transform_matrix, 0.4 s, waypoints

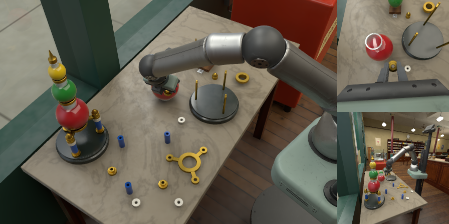R 573 240 146, 19 -43 -88, -92 -39 0, 20. Base. Camera -106 814 1085, 49 -41 -77, -67 -74 -3
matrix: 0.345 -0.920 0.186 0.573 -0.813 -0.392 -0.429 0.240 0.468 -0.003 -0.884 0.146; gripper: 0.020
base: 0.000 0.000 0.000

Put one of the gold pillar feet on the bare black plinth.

matrix: 0.429 -0.875 0.224 0.540 -0.771 -0.484 -0.414 0.143 0.471 0.005 -0.882 0.184; gripper: 0.000
